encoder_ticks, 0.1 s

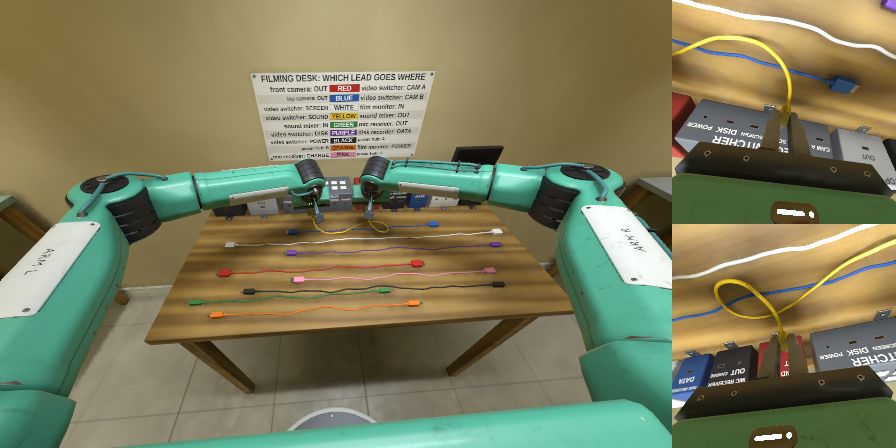R joints 91 31 -101 88 68 -68 67, 734 -155 70, 42 -4 -91, 7 100 -1, 11. L joints 89 17 -99 80 -113 72 -106, 732 33 68, 42 2 -91, -8 100 -1, 11. Torso joints 588. Base. Head -4 43. Camera 139 -5 564, 73 -5 -69, -7 -100 0
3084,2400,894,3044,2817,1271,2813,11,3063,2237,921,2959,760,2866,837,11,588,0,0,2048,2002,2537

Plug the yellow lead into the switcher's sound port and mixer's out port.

3078,2387,888,3005,2829,1309,2761,0,3053,2232,920,2922,763,2834,779,0,585,0,0,2048,2002,2537
